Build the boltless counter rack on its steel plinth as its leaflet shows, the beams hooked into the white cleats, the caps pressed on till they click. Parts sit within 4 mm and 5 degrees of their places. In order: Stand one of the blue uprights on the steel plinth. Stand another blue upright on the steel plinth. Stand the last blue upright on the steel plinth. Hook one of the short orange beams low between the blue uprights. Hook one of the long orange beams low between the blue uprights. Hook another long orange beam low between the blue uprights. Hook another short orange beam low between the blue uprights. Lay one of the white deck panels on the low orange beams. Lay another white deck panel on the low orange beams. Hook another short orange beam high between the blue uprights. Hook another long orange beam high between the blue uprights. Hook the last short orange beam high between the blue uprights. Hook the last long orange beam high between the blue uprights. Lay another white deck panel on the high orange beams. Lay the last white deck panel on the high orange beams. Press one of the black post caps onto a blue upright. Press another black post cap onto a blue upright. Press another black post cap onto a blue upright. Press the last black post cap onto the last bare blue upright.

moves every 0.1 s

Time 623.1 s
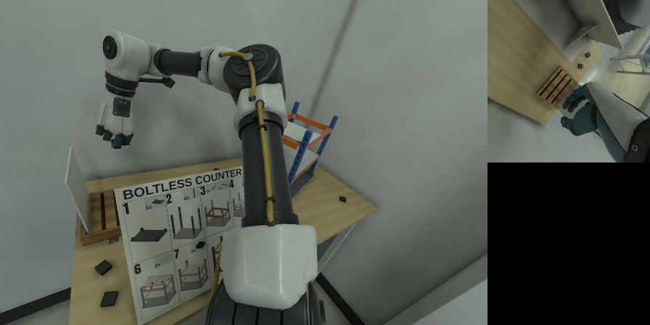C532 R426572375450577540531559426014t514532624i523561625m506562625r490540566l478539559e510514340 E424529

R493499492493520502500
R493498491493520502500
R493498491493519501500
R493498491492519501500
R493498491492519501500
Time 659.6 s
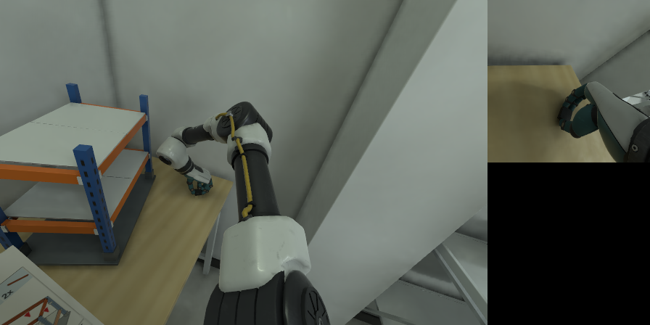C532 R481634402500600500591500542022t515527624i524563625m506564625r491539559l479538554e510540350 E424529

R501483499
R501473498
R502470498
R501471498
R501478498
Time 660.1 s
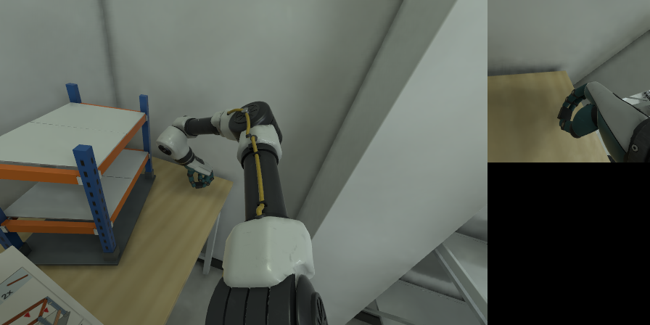C532 R481624402500600500591500542021t515527624i524563625m506564625r491539559l479538554e516539350 E424529

R501486498
R502492499
hold
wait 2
R501497498
hold
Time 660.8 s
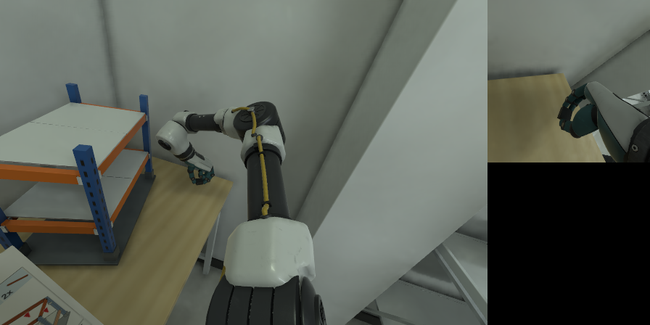C532 R482620402500600500591500542021t515527624i524563625m506564625r491539559l479538554e518538350 E424529

hold
hold
R500486499
R498472499500499500500
R498455500499499500500
R498447499498498501500
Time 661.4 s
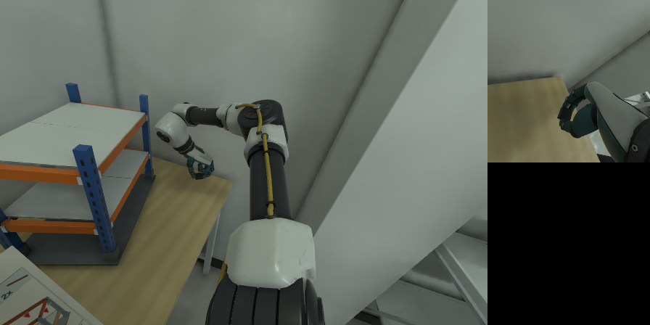C532 R481612402500600499590500543021t515527624i524563625m506564625r491539559l479538554e520536350 E424529

R495441501498494502500
R490442503498490504500
R484450506499486506500
R478458508500483507500
R474464509502481507500
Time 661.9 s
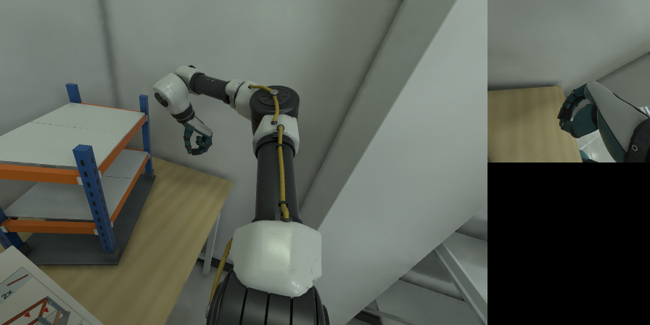C532 R474587405493600496581508558021t515527624i524563625m506564625r491539559l479538554e522527347 E424529

R473466509503480507500
R473466508503480507500
R473465507504480506500
R473463506505480506500
R473462505506480505500
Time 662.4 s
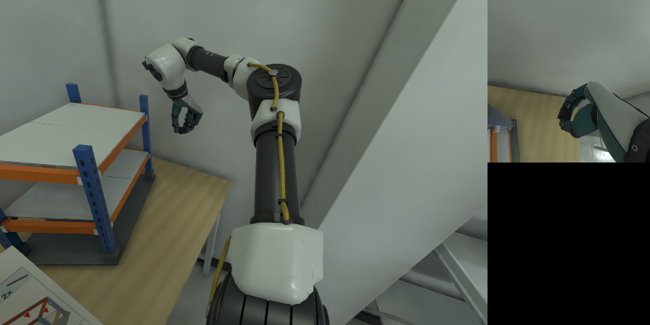C532 R460571409485599498557511581021t515527624i524563625m506564625r491539559l479538554e519518343 E424529

R474460504507481505500
R474460503508481504500
R474459502509481504500
R475458501510481503500
R476457500511482503500
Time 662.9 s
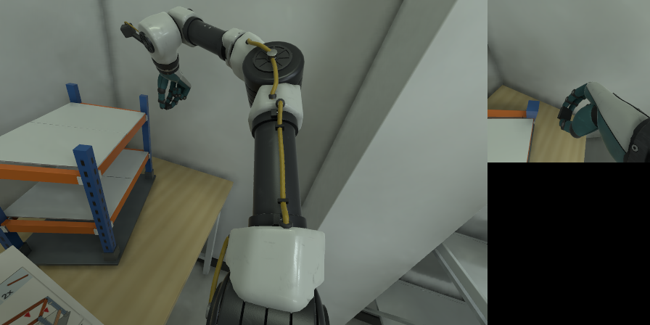C532 R447553411479598504528502596021t515527624i524563625m506564625r491539559l479538554e516511339 E424529

R476455499511483503500
R476454497512483502500
R477457496512483501500
R480470495512485501500
R483488496511487501500
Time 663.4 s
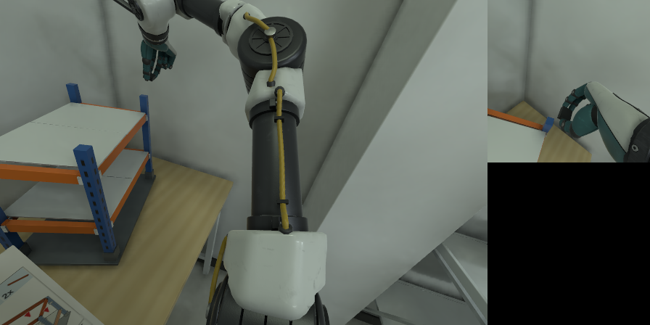C532 R436535411475596515502485599021t515527624i524563625m506564625r491539559l479538554e514504334 E424529

R490511496508492501500
R496526497
R500529498
R500522498
R500512498
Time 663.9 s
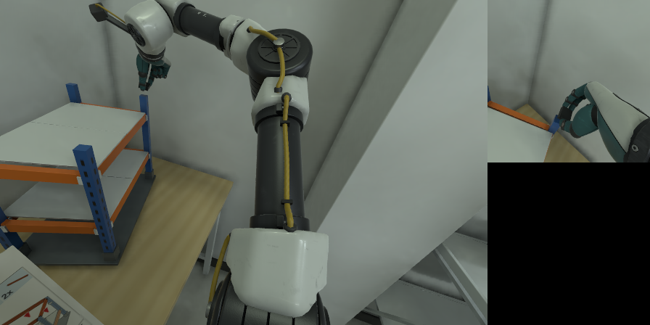C532 R432543411472594521493476597021t515527624i524563625m506564625r491539559l479538554e517508336 E424529

R501504498
hold
hold
hold
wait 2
R501502497
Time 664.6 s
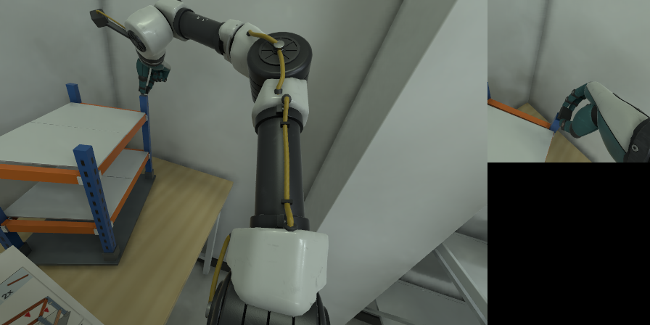C532 R432545411472594521494476597021t515527624i524563625m506564625r491539559l479538554e518508337 E424529

R501505496
R501507497
R501506498
hold
R501501498
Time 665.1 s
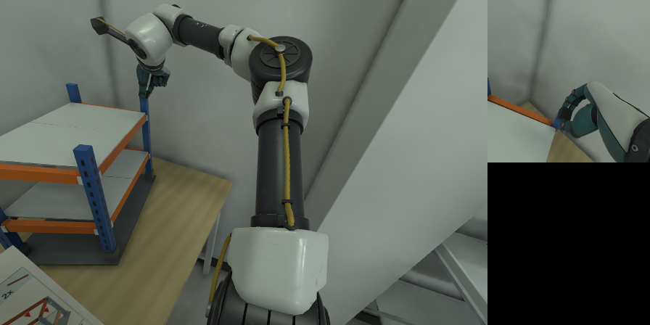C532 R432548410472594521493477597021t515527624i524563625m506564625r491539559l479538554e518509338 E424529

R499498500
R498498501
R497498502
R497498501499500499500
R498498501498501497500
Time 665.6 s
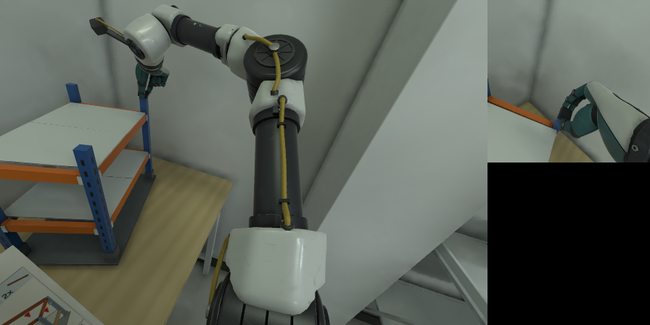C532 R431548411473594520493477597021t515527624i524563625m506564625r491539559l479538554e516509338 E424529

R499498500496501495500
R499499500495500493500
R499499500494500492500
R499500500494500492500
R499499500494500492500
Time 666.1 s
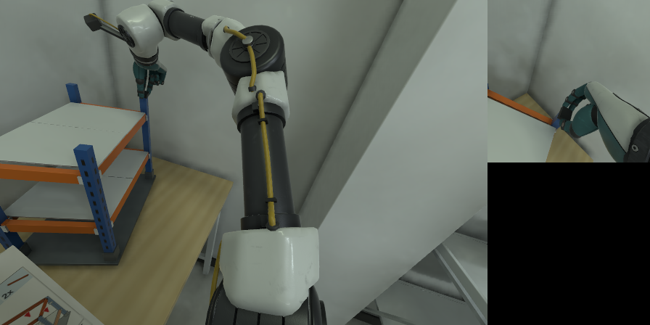C532 R430549412484598512492486599021t515527624i524563625m506564625r491539559l479538554e507508336 E424529

R499500500493500492500
R499499500494500492500
R499499500495500493500
R500499499496500495500
R500499499497500497500
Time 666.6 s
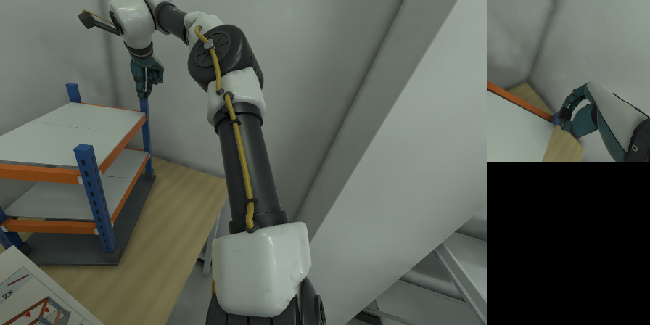C532 R430550412496600503491497600021t515527624i524563625m506564625r491539559l479538554e497511335 E424529

hold
hold
R502498498500500499500
hold
R501498498
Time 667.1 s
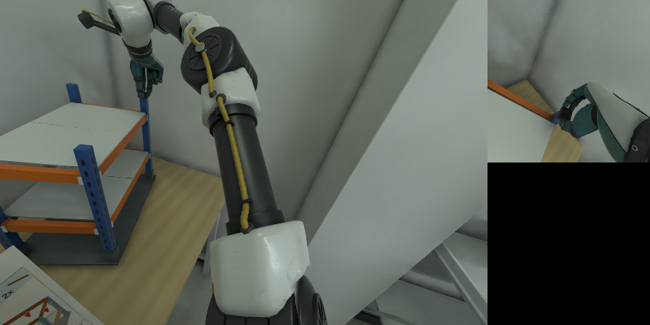C532 R430550412498600501491499600021t515527624i524563625m506564625r491539559l479538554e495512335 E424529

hold
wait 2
R501500498
R501501498
R501503498
R501502498
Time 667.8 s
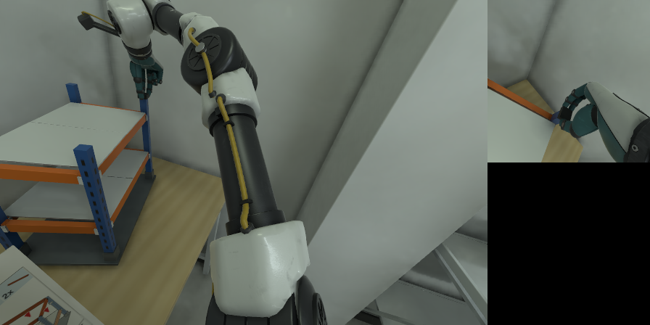C532 R430551412498600501491499600021t515527624i524563625m506564625r491539559l479538554e495512335 E424529

R501503498499500500500
R501504498499500499500
hold
hold
R501504499
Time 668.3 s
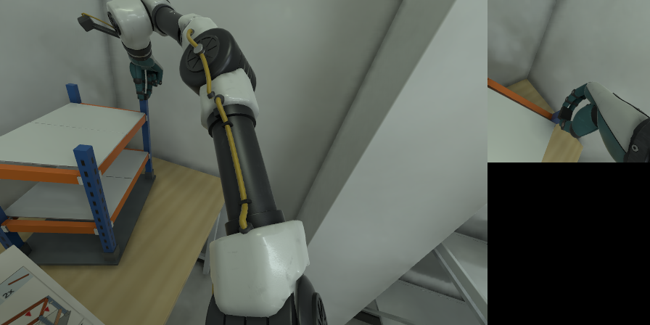C532 R430551412498600501491499600021t515527624i524563625m506563625r491539559l479538554e494512336 E424529

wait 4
R501501499
R501499499
R501498498
R501497498
R501496498
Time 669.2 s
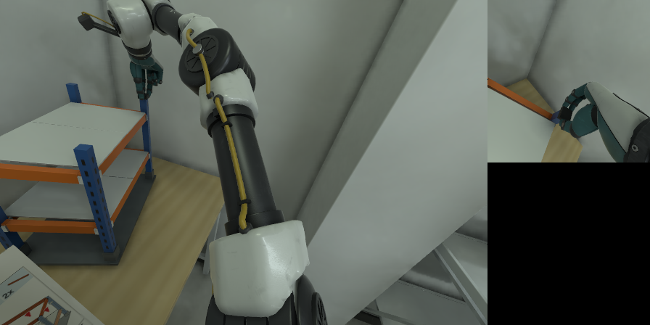C532 R430551412499600500491500600021t515527624i524563625m506563625r491539559l479538554e494512335 E424529

hold
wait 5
Rt501511498i499495499m500495498
Rt500499500i500499500m500499500
Rt500498500i500502500m500502500
R502497497t500496500i500504500m500504500
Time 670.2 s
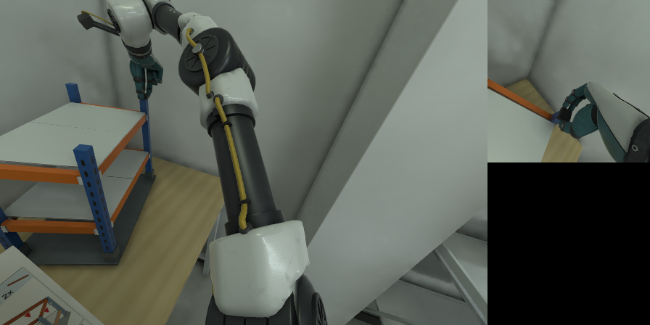C532 R430550412499600500491499600026t515524625i524564626m506565625r491539559l479538554e494512335 E424529

Rt500493500i500511500m500511500r500500502l500500501
Rm500509500r500500503l500500503
Rt500497500
Rr500500502
Rr500500502l500500502
Rt500501500
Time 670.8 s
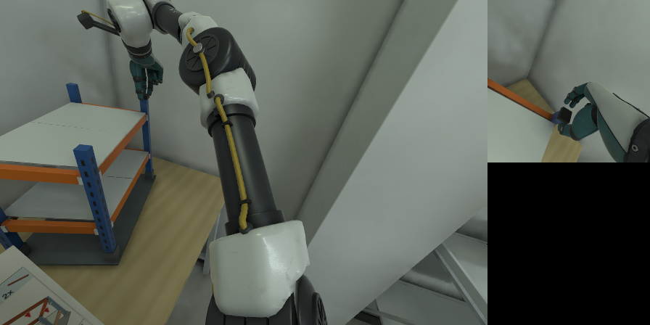C532 R430550412499600500491500600041t515519625i524575626m506574625r491539563l479538558e494512335 E424529

R501493498r500500502
R501483498l500500501
R502472496500498500500r499500502
R505465492501495498500l500501501
R510462487501492497500r500501501
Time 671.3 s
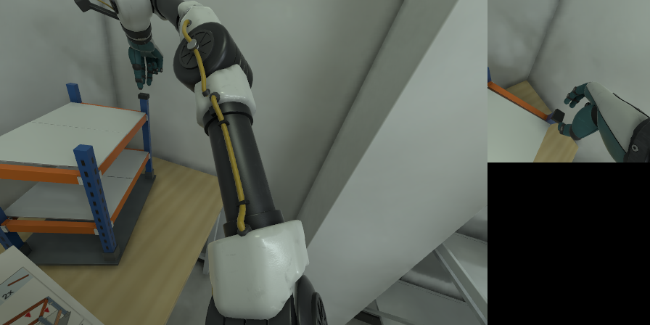C532 R431540411500600501487499599040t515519625i524575626m506574625r490539565l479539559e493511334 E424529

R515460482502488495500r500501501
R518461479502486494500
R518466479503486494500
R516473483503489495500
R512480487502492497500
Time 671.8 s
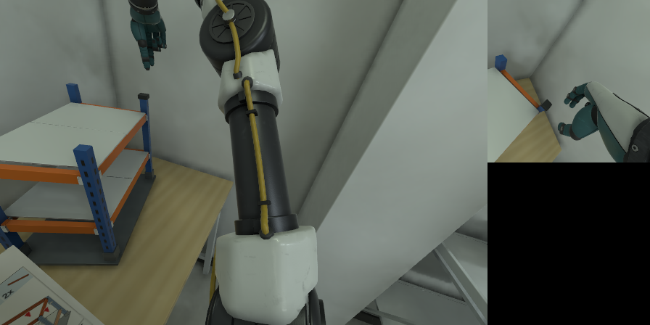C532 R438525403508600506467497594040t515519625i524575626m506574625r490540566l479539559e501502330 E424529

R508487492501495498500
R505492495
R503496497500499499500
hold
hold
hold
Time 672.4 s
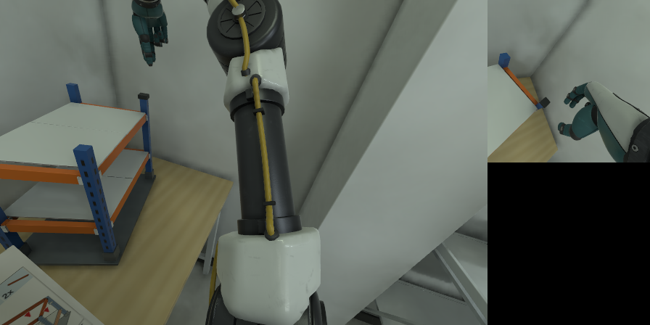C532 R440522402509599506464497593040t515519625i524575626m506574625r490540566l479539559e504500329 E424529

R501498498
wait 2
B500502503
B500507513
B501514528
B501522544
B501528556
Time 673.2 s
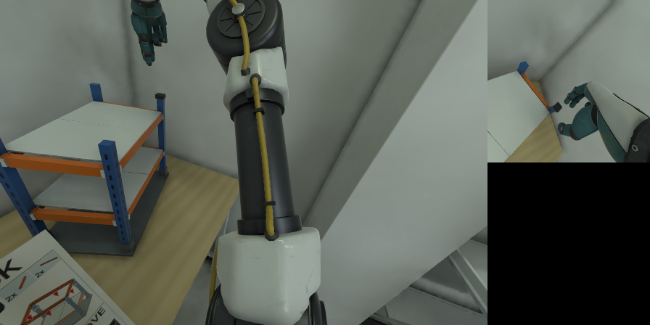C532 R440522401509599506464498593040t515519625i524575626m506574625r490540566l479539559e503500327 E424529

B500533566
B500537573
B500539576
B500538576
B500537574
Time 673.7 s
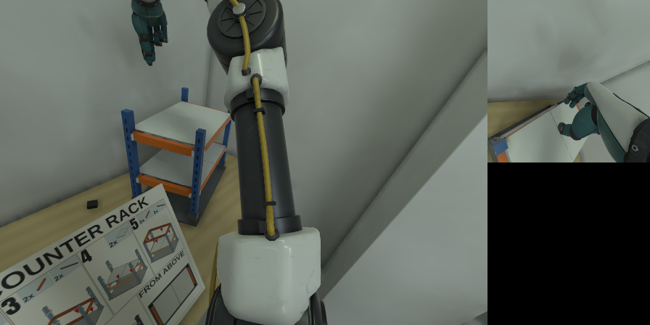C532 R440522402510599506464497593040t515519625i524575626m506574625r490540566l479539559e504500329 E424529

B500533566
B500528557
B500522545
B500515530
B500508515
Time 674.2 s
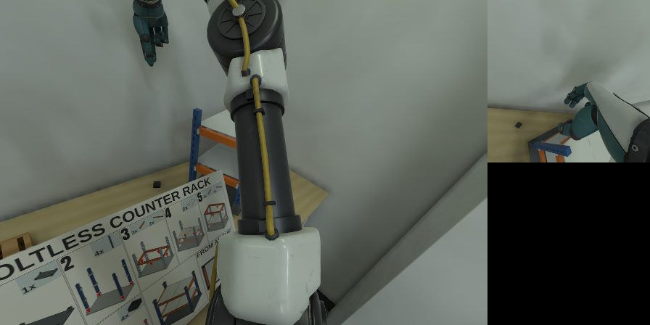C531 R440522402510599507464497593040t515519625i524575626m506574625r490540566l479539559e504501330 E424529

hold
hold
hold
hold
hold
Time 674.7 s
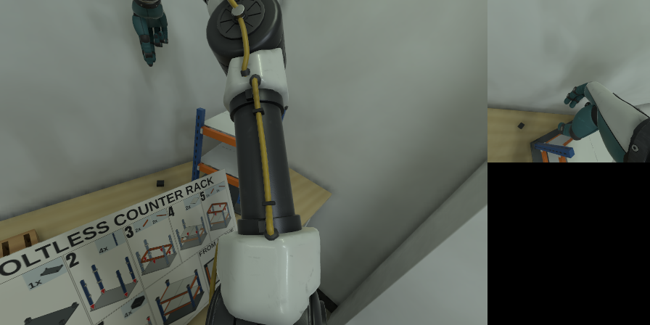C532 R440523402509599506464498593040t515519625i524575626m506574625r490540566l479539559e504500329 E424529

hold
R501498498
hold
hold
hold
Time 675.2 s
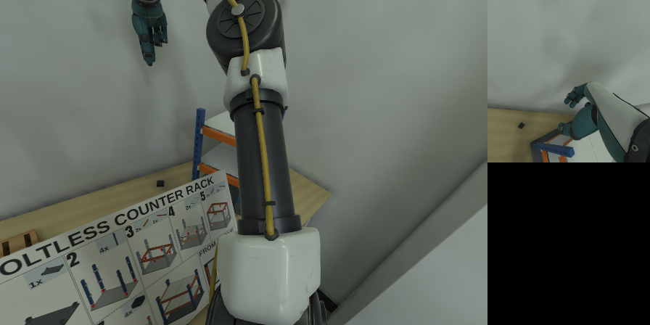C532 R440522402509599506464497593040t515519625i524575626m506574625r490540566l479539559e504500329 E424529

R503510501499501501500t500502500i500498500m500498500
R505523503497503502500
R507539505495505502500m500499500
R507546505494505503500
R506553502494505504500
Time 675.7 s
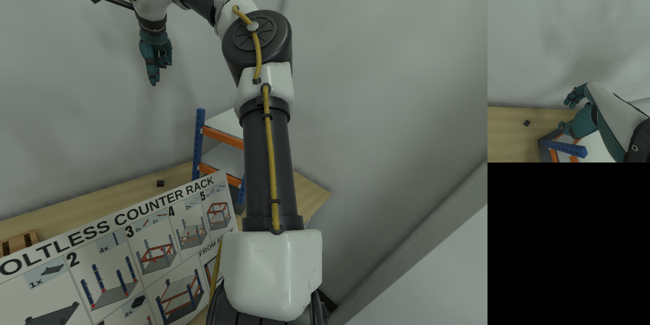C532 R441536404507600500469502595037t515521625i524573626m506573625r490540566l479539559e509504333 E424529

R504555500494505504500
R500556498495504503500
R497556499497503503500
R496557500499503502500
R496557501
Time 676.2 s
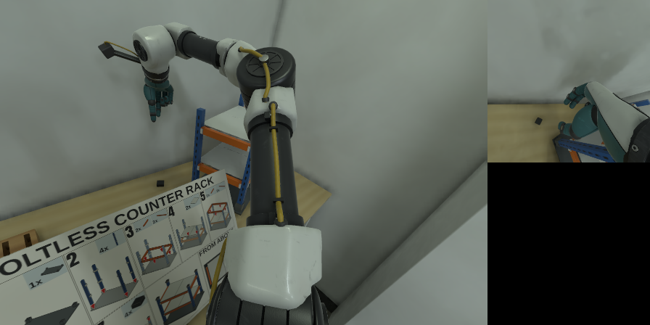C532 R441566404501600493475507597037t515521625i524573626m506573625r490540566l479539559e515514340 E424529

R497557503502502501500
R498556503503501501500
R500556504503500500500
R501556504503499500500
R503556502504499500500
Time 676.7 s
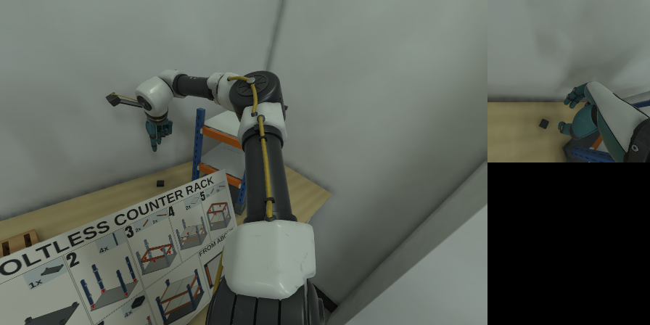C532 R440594407501600497475503597037t515521625i524573626m506573625r490540566l479539559e514524345 E424529

R505556500
R507552497502498501500
R508547496501498501500
R507535495501498501500
R506524495
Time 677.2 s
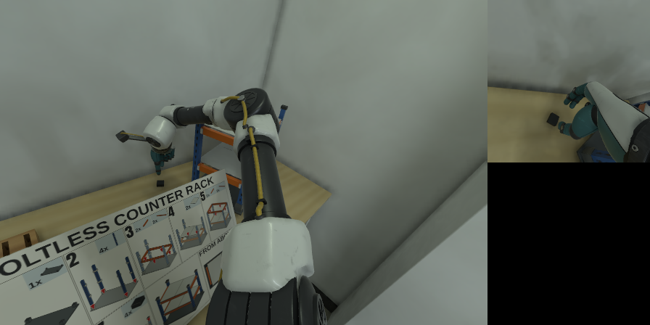C532 R442618406500600500473500596037t515521625i524573626m506573625r490540566l479539559e513532348 E424529

R503512496
R502504497
R502500498500499500500
hold
hold
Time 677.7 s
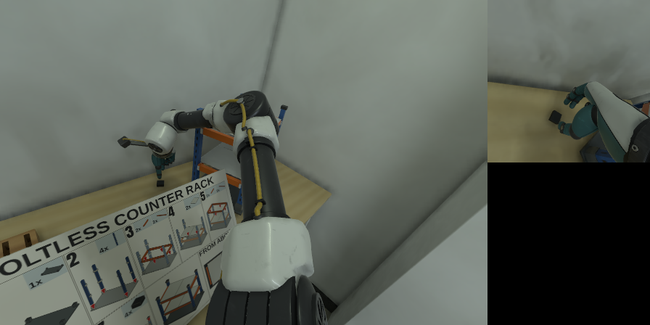C532 R443620406500600500472500596037t515521625i524573626m506573625r490540566l479539559e512534349 E424529

hold
hold
R501507499
R501516499
R501521498
R501518498
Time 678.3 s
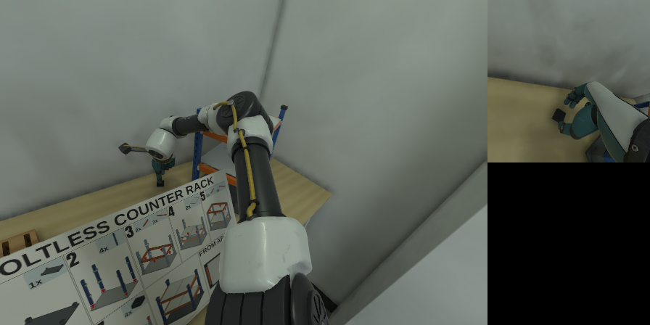C532 R443627406500600500472500596037t515521625i524573626m506573625r490540566l479539559e509535349 E424529

R502515498
R502512499
R501510498
R501508498501500500500
R501505498
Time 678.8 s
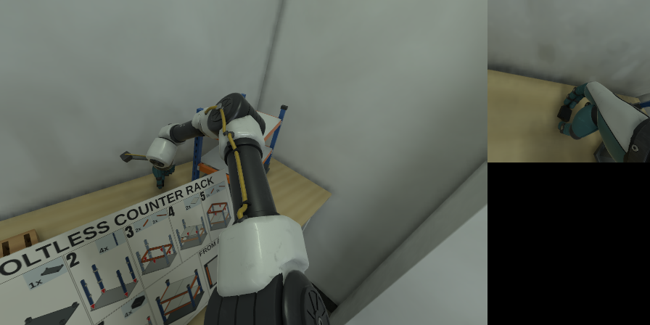C532 R443633406500600500472500596037t515521625i524573626m506573625r490540566l479539559e505536349 E424529

hold
R501499499
hold
hold
R501498498
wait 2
Rt500506500i500494500m500495500
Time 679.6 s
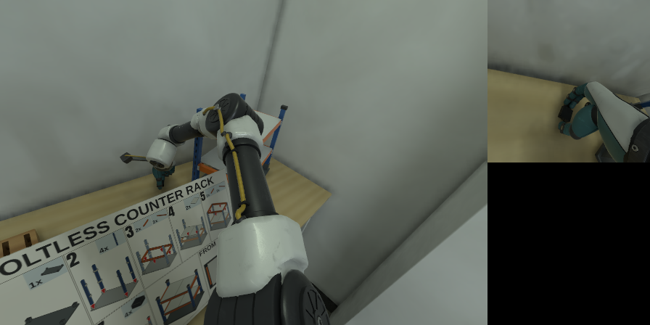C532 R443634406500600500472500596037t515521625i524573626m506573625r490540566l479539559e504537349 E424529

hold
Rt500506500i500494500m500495500
Rt500506500i500494500m500495500
Rt500506500i500494500m500495500
Rt500501500i500498500m500495500
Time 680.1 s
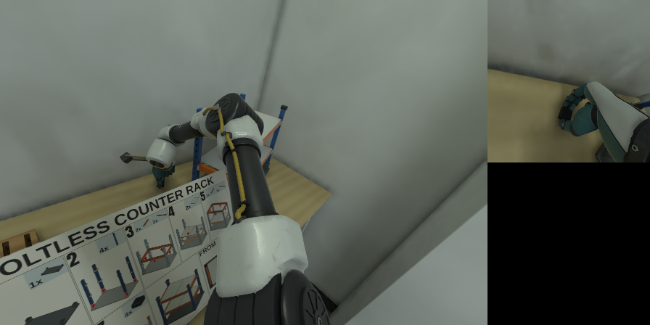C532 R443634406500600500472500596024t515526625i524565626m506566626r490540566l479539559e504537349 E424529

Rt501507498i499496499m500498499
Rt501515495i499493497m500495497r500500498l500500498
Rt502523492i498490496m500492496r500500497l501500497
Ri498489497
Ri498489497m499491497r500500497l501501497
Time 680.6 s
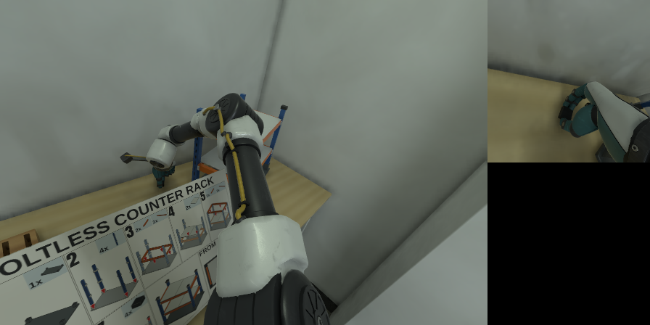C532 R443634406500600500472500596021t515529624i523565626m506565625r490540563l479539557e504537349 E424529

Rt502520494r500500497
Ri499488496l500500498
Rr500500497l500500498
hold
Rr500501498l502498500
Ri498491497l501498500
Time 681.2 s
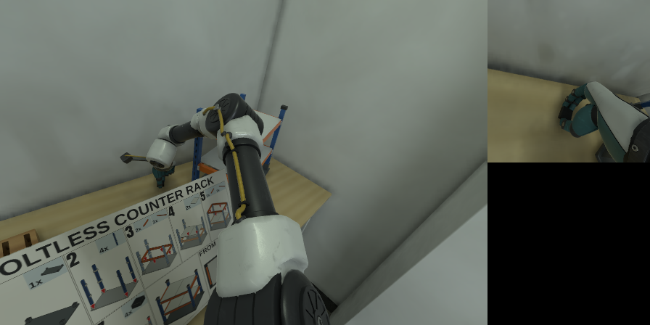C532 R443634406500600500472500596021t515528624i524564626m506565625r490540559l479540554e504537349 E424529

Rl501498501
hold
Ri499490497
hold
hold
hold
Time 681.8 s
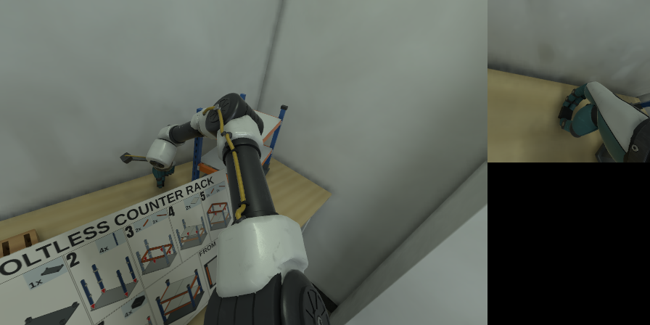C532 R443634406500600500472500596022t515528624i524565625m506565625r490541559l479538554e504537349 E424529

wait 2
R502490498
R502482498
R501474498
R501471498
R501472498
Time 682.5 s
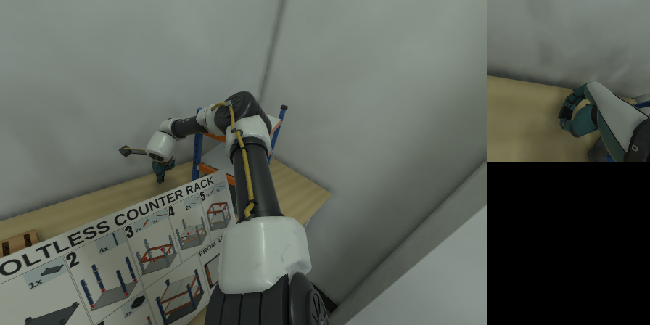C532 R443626406500600500472499596022t515528624i524565625m506565625r490541559l479538554e509535349 E424529

R502477498
R501486498
R501492498
hold
hold
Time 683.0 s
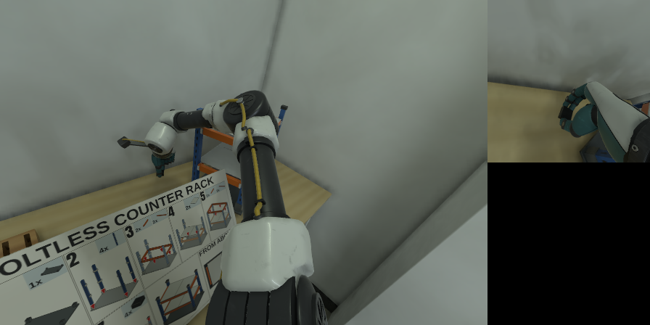C532 R443620406500600500472500596022t515528624i524565625m506565625r490541559l479538554e512534349 E424529

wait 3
R501484501502502498500
R500470503504504496500
R500453505506506494500
R501446505507507493500
R503439505508509493500
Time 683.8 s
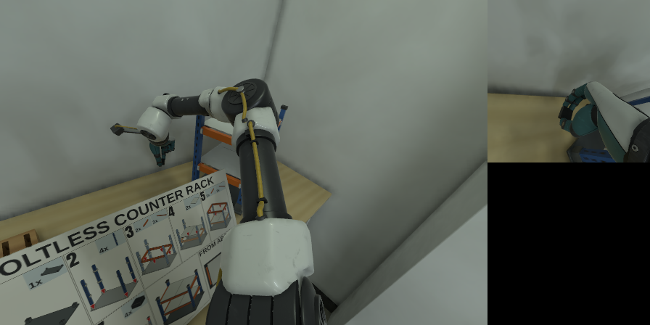C532 R443606408507600507479495598022t515528624i524565625m506565625r490541559l479538554e511527346 E424529

R505438503509510493500
R507436501509511493500
R509437498508511494500
R511437496508511495500
R512438494508511495500
